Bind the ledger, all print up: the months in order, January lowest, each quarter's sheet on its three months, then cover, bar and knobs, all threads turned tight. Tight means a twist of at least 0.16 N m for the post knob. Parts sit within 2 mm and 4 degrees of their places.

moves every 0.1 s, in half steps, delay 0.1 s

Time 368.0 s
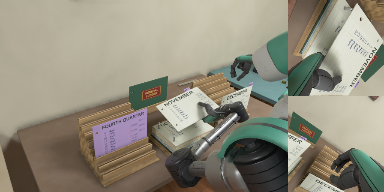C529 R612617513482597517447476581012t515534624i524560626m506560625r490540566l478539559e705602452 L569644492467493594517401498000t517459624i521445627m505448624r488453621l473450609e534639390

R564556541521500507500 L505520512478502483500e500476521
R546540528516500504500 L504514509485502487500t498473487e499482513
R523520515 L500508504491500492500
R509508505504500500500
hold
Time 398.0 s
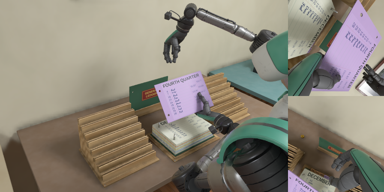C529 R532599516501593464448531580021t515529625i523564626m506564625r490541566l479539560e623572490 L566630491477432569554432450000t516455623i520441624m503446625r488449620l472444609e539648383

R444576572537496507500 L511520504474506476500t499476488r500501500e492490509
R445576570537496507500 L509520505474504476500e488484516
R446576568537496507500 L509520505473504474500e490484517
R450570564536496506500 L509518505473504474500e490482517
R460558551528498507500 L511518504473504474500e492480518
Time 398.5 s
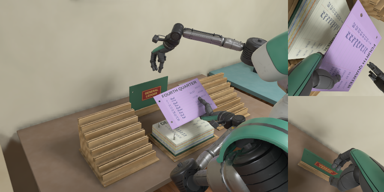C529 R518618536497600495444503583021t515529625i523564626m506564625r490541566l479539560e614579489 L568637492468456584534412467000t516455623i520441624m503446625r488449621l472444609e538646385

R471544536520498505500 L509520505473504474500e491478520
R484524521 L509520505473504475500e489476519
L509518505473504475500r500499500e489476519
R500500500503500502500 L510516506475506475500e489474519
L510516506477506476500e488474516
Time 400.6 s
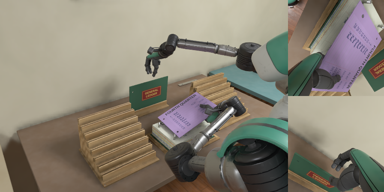C529 R513625543495600507444491582021t515529625i523564626m506564625r490541566l479539560e609584488 L572647495466503594498400502000t515455623i520441624m503446625r488449621l472444609e534636393

R491538511 L503498504490492513500e506460533
R491542511 L503498504487490515500e512456536
R492542509 L496500500488492514500r500499500e508464527
R494536506 L487500490492494509500
R498534503500500500500 L478506483494496506500
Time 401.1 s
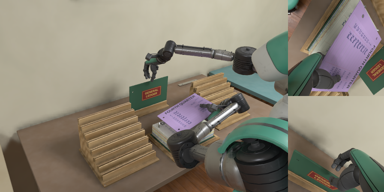C529 R511634545495600507443491582021t515529625i523564626m506564625r490541566l479539560e605588486 L572647495460507591508401511000t515455624i520441624m503446625r488449621l472444609e535628400

R498530499 L476510482t496477489i501516493r500501500
R498522499 L480510487
R500512500
L498500499
hold
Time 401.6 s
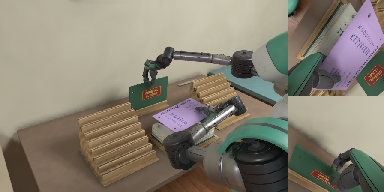C529 R511641546495600507443491582021t515529625i523564626m506564625r490541566l479539560e604591486 L567650492458508590510401513000t515456624i522442624m503446625r488449621l472444609e532628397

R501498498
hold
Rt500503500i500497500m500497500
Rt500506500i500495500m500495500 L500500500503500499500
Ri500494500m500495500 L500502500505500498500
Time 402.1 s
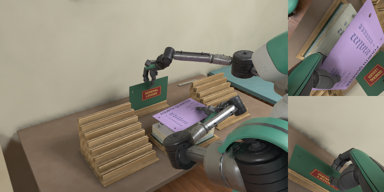C529 R511641546495600507443491582018t515530625i523563626m506563625r490541566l479539560e604591486 L567650492458508590510401513000t515456624i522442624m503446625r488449621l472444609e532628398

Rt500505500i500494500m500495500 L500504500505500498500
Rt500505500i500494500m500495500 L501504498505500498500
Rt500505500i500494500m500495500 L501504498505500498500
Rt500505500i500494500m500495500 L501504498505500498500
Rt500500499i500499500m500495500 L500504500504500497500
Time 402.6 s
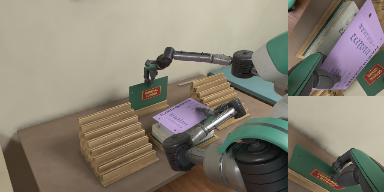C529 R511641546495600507443491582003t515537625i524555626m506555626r490541566l479539560e604591486 L567650492458504591508401508000t515456624i522442624m503446625r488449621l472444609e531629396

Rt501513495i498493497m500495497r500500499l500501499 L500504500504500497500
Rt503525489i497488494m499491494r500500497l501500497 L500504500505500498500
Rt504535483i497486492m499488492l501500497 L500504500505500498500
Rr500500497l501500497 L500506500505500498500
Ri495484492m498487493r500500497l501500497 L501508498
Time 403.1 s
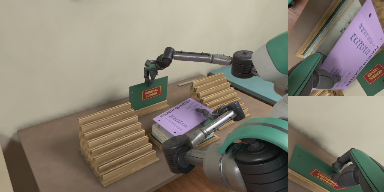C529 R511641546495600507444491582000t515539624i524553626m507553625r490541563l479539558e604591486 L567652492458501591506400504000t515456624i522442624m503446625r488449621l472444609e530630395

L501512498
Rt503531485r500500497l500500498 L501516498
L500520500
Rt505533484i501484493r499500497l500500498 L501518498
L501510498
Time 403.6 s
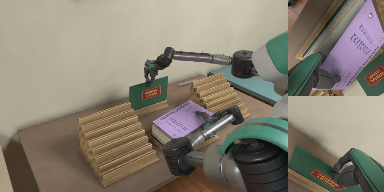C529 R511641546495600507443491582000t514538624i518552625m508553624r491541559l479539554e604591486 L567656492458500591506400503000t515456624i522442624m503446625r488449621l472444609e531632394

hold
Rt503532484i497484492m496486491r500501499l500501499 L500500500
hold
L500498500
Rm498486492r500501499l500501499 L503490499503500499500
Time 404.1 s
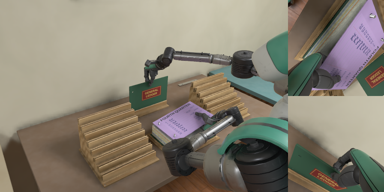C529 R511641546495600507443491582000t515539624i520553625m507553625r490541557l479540552e604591486 L567657492458500591506400503000t515456624i522442624m503446625r488449621l472444609e531632394

L504486500504500500500
hold
Ri499483493m500486493r500501499l500501499
L502500501t496477489m502511494r501502499
Rt505531485i501481492l500501500 L502502501
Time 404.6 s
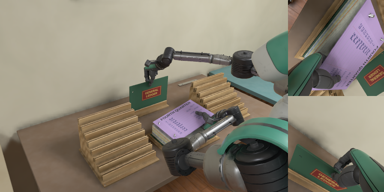C529 R511641546495600507443491582000t513540624i516554625m504554625r490542556l478541551e604591486 L567655492458499591506400501000t515456624i522442624m503446625r488449621l472444609e531632394

Ri502480491 L503504499
L501504498
Ri498484493 L501504498i498515493m500510494r500502498
Rt502532484i496487494m501487493 L500504500
L500504500
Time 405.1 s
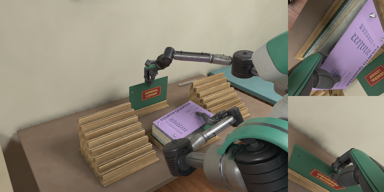C529 R511641546495600507444491582000t516538624i526552626m504553625r490543556l478542551e604591486 L567656492458498591506400501000t515456624i522442624m504446625r488449620l472444609e531632394

hold
hold
hold
L501492498503500499500
L503486499504500500500
L502488501504500500500
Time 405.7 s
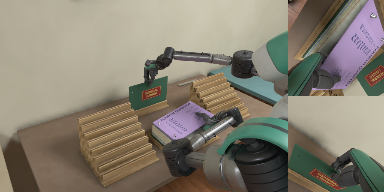C529 R511641546495600507444491582000t516539624i526552626m506553625r490543556l478542551e604591486 L567656492458498591506400500000t515456624i521442623m503446624r488449620l472444609e531632394

hold
L503500499
Rt501532484i494486493m499487492 L503502499
L503504499
L501504498
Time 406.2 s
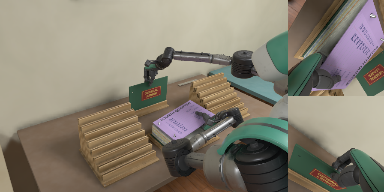C529 R511641546495600507443491582000t515539624i523553626m502553625r490543556l478542551e604591486 L567656492458496591506400499000t515456624i521442623m503446624r488449620l472444609e531632394

Ri497484493 L501504498
L500504500
hold
Ri501482492m504486492
L501500498
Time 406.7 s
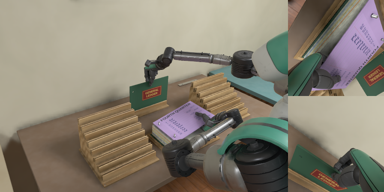C529 R511641546495600507443491582000t513539624i518553625m501553625r490543556l478542551e604591486 L567657492458496591506400499000t515456624i521442623m503446624r488449620l472444609e531633394

hold
L501498498501500498500t498482492i499512495m502509496
L499498497509500489500t499494498i500504499m501503499r500501500
L497496496514500478500t500501500i500499500m499500500r500499500
L497496496517500473500t500501500i500498500m499499500r500499500l500498500
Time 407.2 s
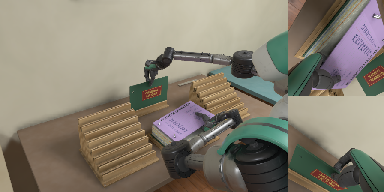C529 R511641546495600507443491582000t513539624i518553625m506553625r490543556l478542551e604591486 L567657492458495590501400495000t515457624i521442624m504446625r488449620l472444609e530633393

L500492500518500476500t499501500i500498500m499498500r500498500l500497500
Rt503531485 L503492502t499501499i500497500m500498499r500498500l500496500
L509492505499500502500t499507499i500494500m500494499r500496500l500493500
L513492510493500512500t499517499i500487501m501489500r500489500l500490500
L512492511491500516500t500518501i500485502m501487501r500481501l500491500
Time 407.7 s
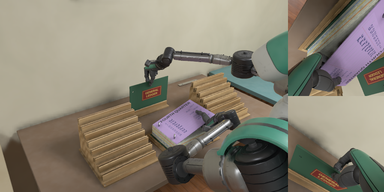C529 R511641546495600507444491582000t513539624i518553625m506553625r490543556l478542551e604591486 L568655492457493590490401488009t515463624i521436624m503440624r488443621l472438609e528636390

L512494511491500516500t500512501r500483500l500491500
L514492512491500516500i500496500m501495500r500491500l500494500
L521492516492502514500i500501500r500499500
R501494498i501481491 L529492518494504510500i500503500r500502501
R501474498 L541494509498508503500i500504500
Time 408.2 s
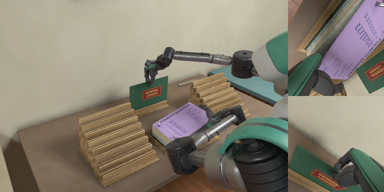C529 R511641546495600507444491582000t513539624i518553625m506553625r490543556l478542551e604591486 L572653496459494591503400495036t515478625i521425625m504428625r488426621l472427609e534632396

R503452499i500482492 L552496493499512497500m500501500r500502500
R503432495i498485493m499485491 L558500462497510496500e514522492
R507422488497500498500 L559502437497506496500i500502500e520542477
R520416472493500496500 L558504420i500502500e529558466
R532416456491500492500t503531485m502487493e534452510 L553500422500500500500i500502500e532556463
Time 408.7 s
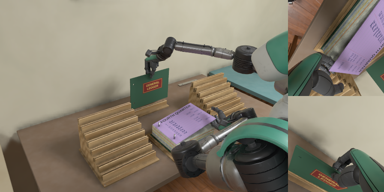C529 R511630545495600506444492582000t513539624i522553626m503553625r490543556l478542551e605586486 L584653490465496594502400496035t515478625i521428625m504429625r488428621l472426609e539636396

R542422441487500490500e540452511 L525488447509498508500i500502500e519544467
R546420434484500488500e537454507 L490474476521498516500i500501500e502528471
R547424432482500487500m497484490e535460503 L470468492528498520500e488520473
R546426430482500487500 L466466495529498521500i500499500e483516472
R548430426480500487500 L467470493531498522500e483516472
